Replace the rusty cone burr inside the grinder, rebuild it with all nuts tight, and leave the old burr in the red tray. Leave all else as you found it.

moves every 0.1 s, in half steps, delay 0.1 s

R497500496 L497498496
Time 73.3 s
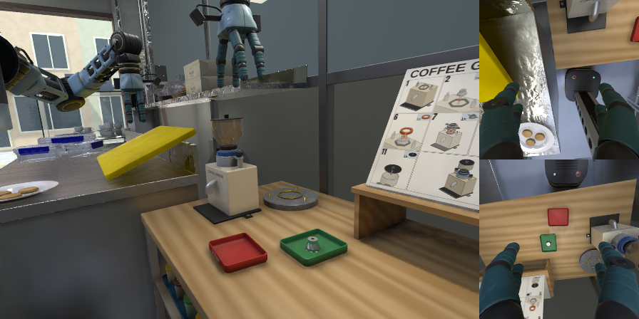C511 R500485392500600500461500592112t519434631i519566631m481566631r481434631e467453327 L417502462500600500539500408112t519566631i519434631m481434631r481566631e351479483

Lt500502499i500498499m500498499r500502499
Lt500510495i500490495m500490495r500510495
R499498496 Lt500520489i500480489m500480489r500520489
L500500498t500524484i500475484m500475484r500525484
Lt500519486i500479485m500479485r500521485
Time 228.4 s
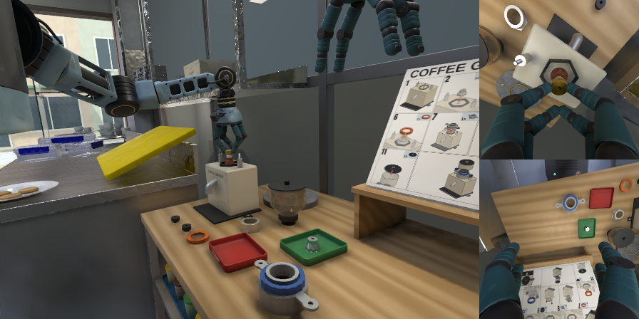C511 R543485347500600500463500593112t519434631i519566631m481566631r481434631e508453283 L491531467504600507412500547018t518517631i519483631m481495627r481506627e416487438

L505498493500550500500t501501500i500499500m500499500r500501500
L508498489500584500500t501503500i500497500m500497500r500503500
L510498484502614500500t500504500i500495500m500495500r500505500
L509498480500632500500r500504500
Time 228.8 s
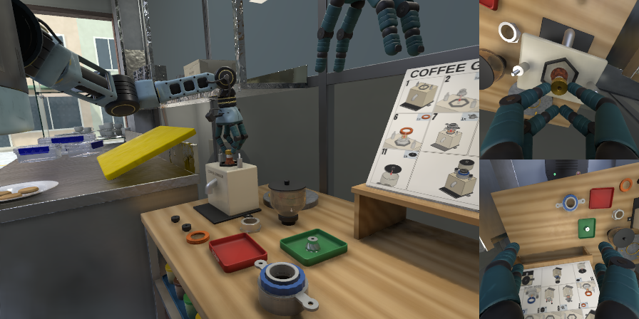C511 R543485347500600500463500593112t519434631i519566631m481566631r481434631e508453283 L492531466507600505440500580024t519520631i519480631m481492627r481509627e416486439

L505498479500638500500i500498500
L500496478500638500500i500499500m500492502r500507502
L496498476500638500500m500490503r500509503
L492498477500640500500t500501500m500490503r500509503
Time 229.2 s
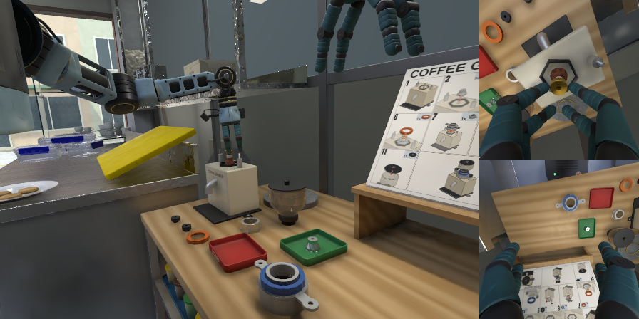C511 R543485347500600500463500593112t519434631i519566631m481566631r481434631e508453283 L493531462508600498530500596028t519522631i519478631m481483629r481517629e416484439

L489498480500640500500m500493502r500507502
L485498482500640500500m500496501
L483498485500640500500r500503501
L480498489500640500500
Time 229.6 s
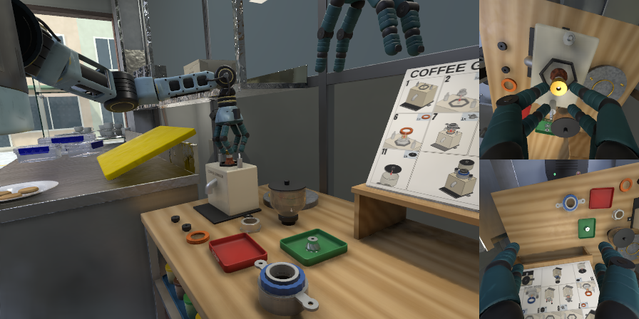C511 R543485347500600500463500593112t519434631i519566631m481566631r481434631e508453283 L491531459504600493587500550029t519523631i519478631m481478631r481522631e416483440

L479496493500638500500m500499500
L477496498500638500500
L478498500500640500500
L481498505500640500500
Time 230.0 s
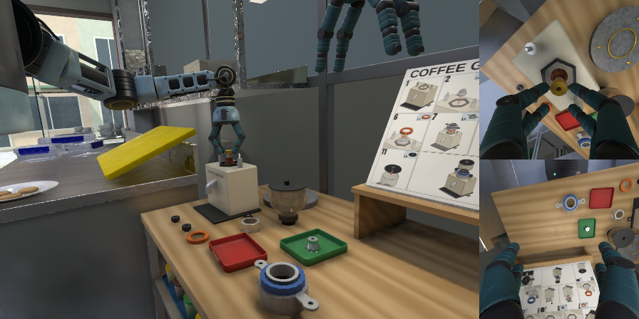C511 R543485347500600500463500593112t519434631i519566631m481566631r481434631e508453283 L487531459496600493591500458029t519523631i519478631m481477631r481523631e415482440

L481498509500640500500
L484498513500638500500
L488498514500640500500
L493498517500640500500
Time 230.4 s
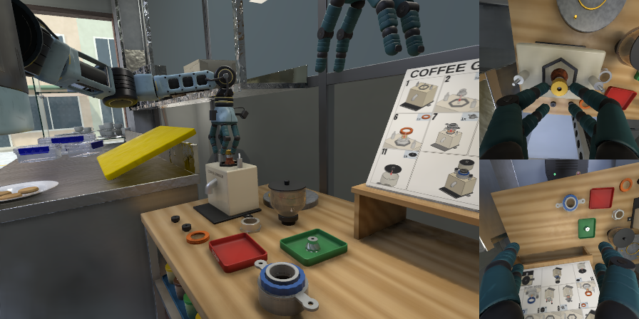C511 R543485347500600500463500593112t519434631i519566631m481566631r481434631e508453283 L484531461493600497539500408029t519523631i519478631m481477631r481523631e415480440

L497498519500640500500
L501498518500638500500
L505498515500630500500
L504498510502592500500
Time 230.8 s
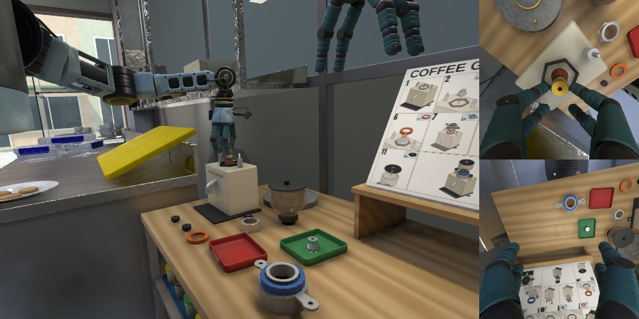C511 R543485347500600500463500593112t519434631i519566631m481566631r481434631e508453283 L485531465493600504450500413029t519523631i519478631m481477631r481523631e415479441

L501498504502548500500
hold
hold
hold
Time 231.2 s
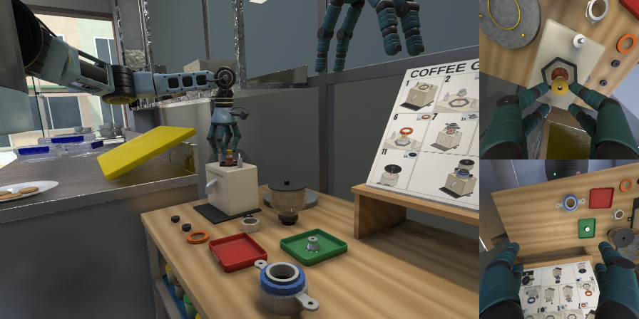C511 R543485347500600500463500593112t519434631i519566631m481566631r481434631e508453283 L485531466494600505440500420029t519523631i519478631m481477631r481523631e414479441

L499498496500498500500t500496500i500505500m500504500r500495500
L497498494500496500500
L497498494500490500500t500496500m500504500r500495500
L497498494500484500500t500496500i500504500m500504500r500496500
L497498492500466500500t500499500i500501500m500501500r500498500
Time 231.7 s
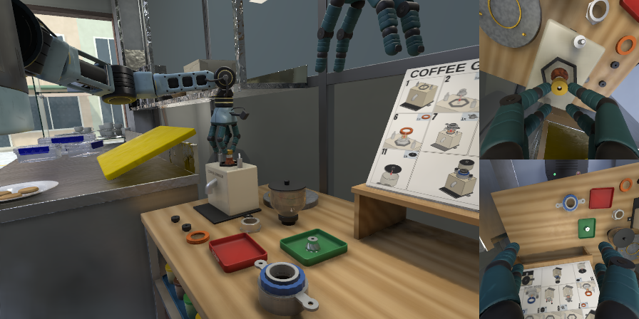C511 R543485347500600500463500593112t519434631i519566631m481566631r481434631e508453283 L485531465493600505444500417021t519519631i519482631m481481631r481518631e415479441

L494498489500444500500t500494498i500510496m500509497r500490496
L493498485500414500500t500488495i500519492m500517493r500482492
L495498481500388500500t500485493i500524488m500521490r500478489
L498496478500370500500i500523489m500516492r500484492
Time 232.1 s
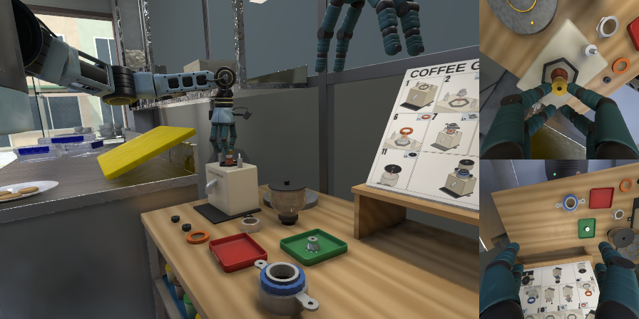C511 R543485347500600500463500593112t519434631i519566631m481566631r481434631e508453283 L484531463492600500496500400018t519517630i519483630m481493626r481505626e415479441

L502496477500364500500t500485494i500524489
L507496479500362500500m500511495r500489495
L509496480500362500500
L513496482500362500500
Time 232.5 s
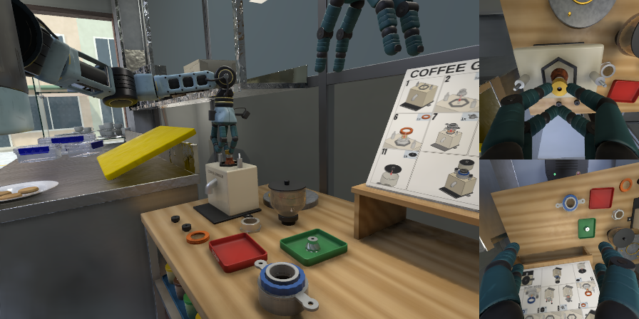C511 R543485347500600500463500593112t519434631i519566631m481566631r481434631e508453283 L485531460493600495564500423017t519517630i519484630m481493627r481504626e415481440

L516496485500362498500
L518496489500362498500
L519496493500362500500
L520496499500364500500
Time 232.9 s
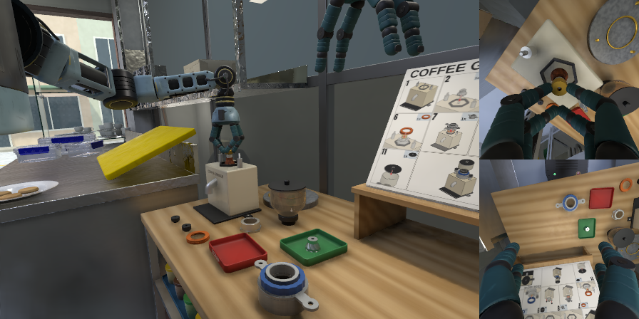C511 R543485347500600500463500593112t519434631i519566631m481566631r481434631e508453283 L489531458500600491600500506017t519517630i519483630m481493627r481504627e415482440

L519496503502364500500
L517496507502362500500
L516496510502362500500
L512496512500362500500
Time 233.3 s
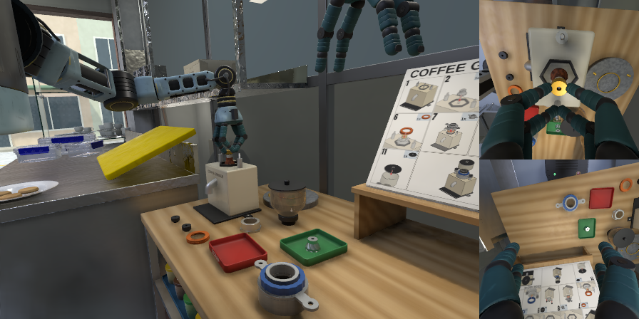C511 R543485347500600500463500593112t519434631i519566631m481566631r481434631e508453283 L492531460506600495562500578017t519517630i519483631m481493627r481504627e416483440

L509496515500364498500
L505496517500362498500e507514495
L501496518502362500500
L497496517500362500500
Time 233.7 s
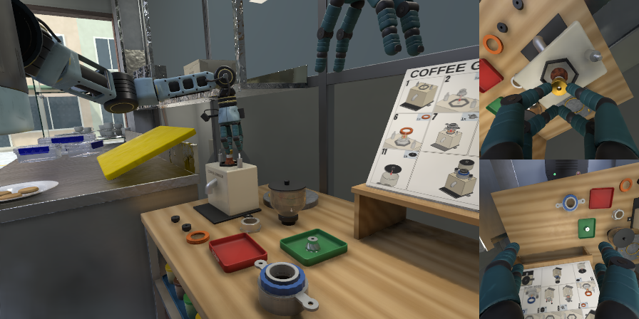C511 R543485347500600500463500593112t519434631i519566631m481566631r481434631e508453283 L493531464508600501484500599017t519517630i519483631m481493627r481504627e416485439

L492496515500364500500
L488496514500364500500
L486496512500370502500
L489496506500408502500
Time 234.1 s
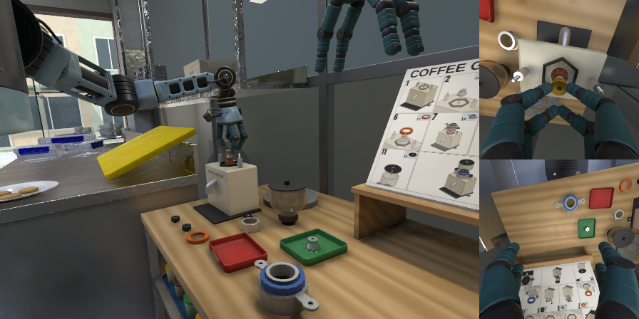C511 R543485347500600500463500593112t519434631i519566631m481566631r481434631e508453283 L491531467505600506418500557017t519517630i519483630m481493627r481504627e416486439

hold
L496496499502486500500
hold
hold
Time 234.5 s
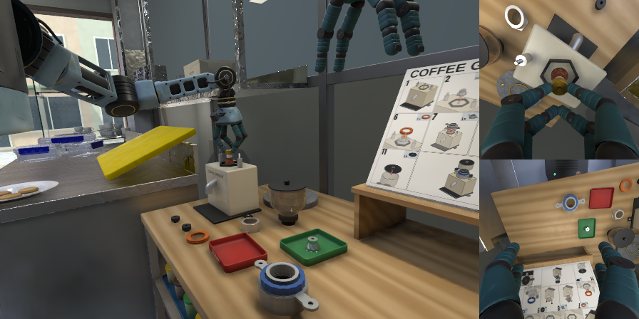C511 R543485347500600500463500593112t519434631i519566631m481566631r481434631e508453283 L491531467504600508411500546017t519517630i519484630m481493627r481504627e416487438

hold
L501496496500524500500t500489496i500519492m500509496r500492496
L505496493500550502500t500496499i500507498m500503499r500497499
L508496489500584502500t500501500i500499500m500499500r500501500
